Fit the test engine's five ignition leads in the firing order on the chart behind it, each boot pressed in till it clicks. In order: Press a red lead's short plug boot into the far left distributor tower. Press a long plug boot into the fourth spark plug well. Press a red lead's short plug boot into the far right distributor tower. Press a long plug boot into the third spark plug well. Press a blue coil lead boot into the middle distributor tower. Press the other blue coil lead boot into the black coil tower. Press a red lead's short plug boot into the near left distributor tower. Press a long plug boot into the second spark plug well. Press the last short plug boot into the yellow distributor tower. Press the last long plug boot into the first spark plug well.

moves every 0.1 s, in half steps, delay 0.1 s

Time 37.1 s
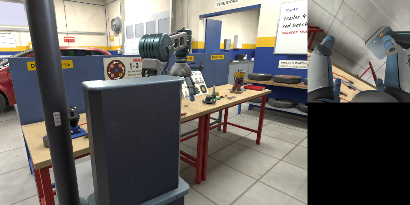C515 R534552489500600500413500450161t500407658i593500658m500593658r407500658e504496427

hold
B501500498
B502500492
B504500484
B506500476
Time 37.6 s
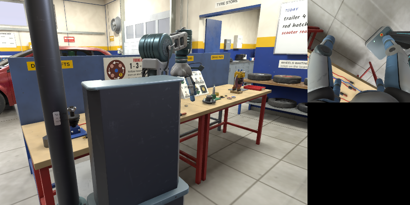C515 R535552489500600500413500451161t500407658i593500658m500593658r407500658e504496427

B508500469
B509500462
R502500500 B511500455
B513499449
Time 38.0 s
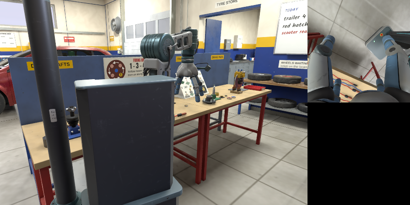C515 R543552485500600500408500460161t500407658i593500658m500593658r407500658e505496427

B515499444
B516499439
R500500498 B517499434
B518499430
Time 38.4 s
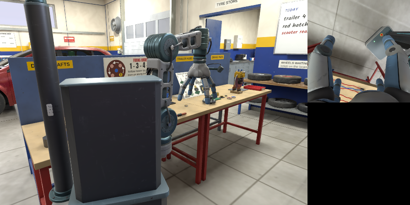C515 R556552477500600500403500478161t500407658i593500658m500593658r407500658e508496427

B519499426
B519498423
B520498420
B521498420
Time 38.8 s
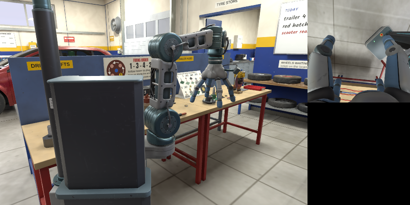C515 R570552462500600500400500501161t500407658i593500658m500593658r407500658e512496425

B521498420
B521498419
B521498419
B520498421
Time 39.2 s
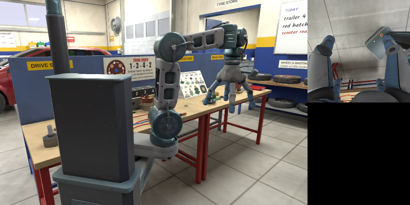C515 R581552444500600500403500526161t500407658i593500658m500593658r407500658e515496422

B520498424
B519498426
B518498429
B517498434
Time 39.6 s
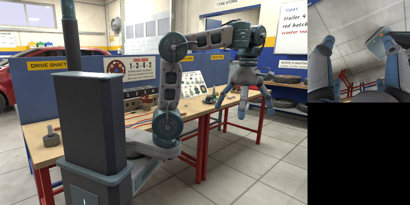C515 R587552425500600500412500548161t500407658i593500658m500593658r407500658e518496419

B516498439
B515498444
B513499449
B511499455
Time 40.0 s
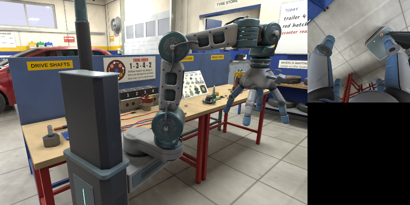C515 R588552409500600500423500564161t500407658i593500658m500593658r407500658e519496416

B510499460
B509499467
R500500502 B506499475
B504499482
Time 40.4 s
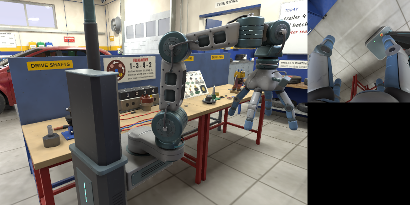C515 R588552400500600500431500572161t500407658i593500658m500593658r407500658e520496415

R500498500 B502499488
R502498502 B502499495
B506499499
B514499500
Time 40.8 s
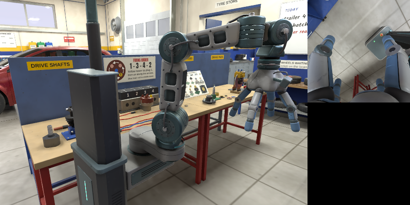C515 R588552398500600500433500574161t500407658i593500658m500593658r407500658e520496414

B523499501
B531499505
R500500502 B539500508
B546500509
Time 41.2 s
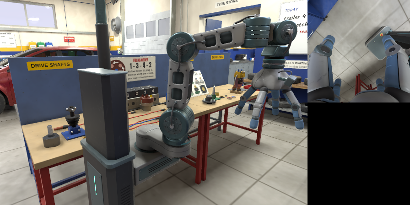C515 R596552404500600500434500575161t500407658i593500658m500593658r407500658e527496420

B552500508
B557501507
B562501507
B565501505
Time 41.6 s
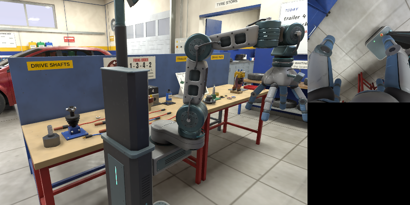C515 R614552420500600500433500574161t500407658i593500658m500593658r407500658e544496435

B567501504
B569501504
B569502504
B567502503
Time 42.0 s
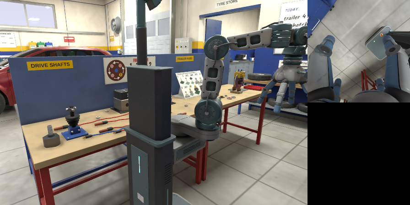C515 R637552441500600500433500574161t500407658i593500658m500593658r407500658e566496455

B564501500
B561501498
B556501499
B550501500
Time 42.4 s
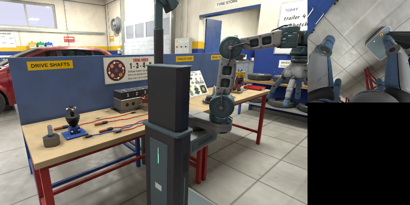C515 R658552461500600500432500574161t500407658i593500658m500593658r407500658e588496475

B544501499
B537501498
B530501498
B521501498
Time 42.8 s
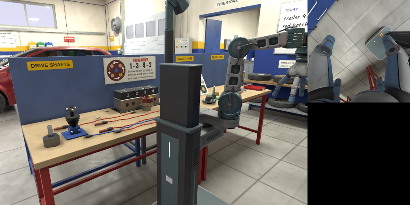C515 R672552474500600500432500574161t500407658i593500658m500593658r407500658e603496489

B512501498
hold
B500501505
B500501515
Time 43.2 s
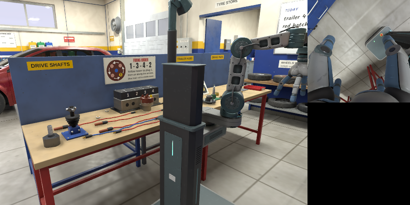C515 R675552476500600500433500574161t500407658i593500658m500593658r407500658e607496493

B500501526
B500501534
R500500502 B501501542
R500500502 B501501549
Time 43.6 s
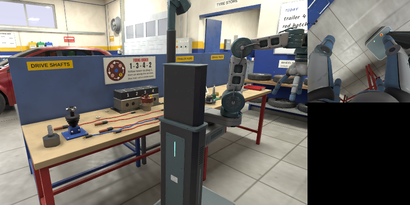C515 R677552485500600500427500568161t500407658i593500658m500593658r407500658e609496496

B501501555
B501501561
B501501566
R500500502 B500501570
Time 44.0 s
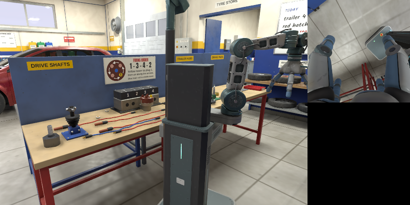C515 R682552507500600500416500554161t500407658i593500658m500593658r407500658e612496504

B500501574
B501501578
B501501580
B501501580
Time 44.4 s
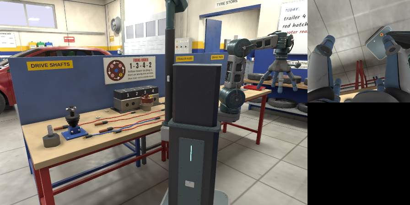C515 R681552534500600500406500533161t500407658i593500658m500593658r407500658e614496515

B501501579
B501501578
B500501576
B500501573
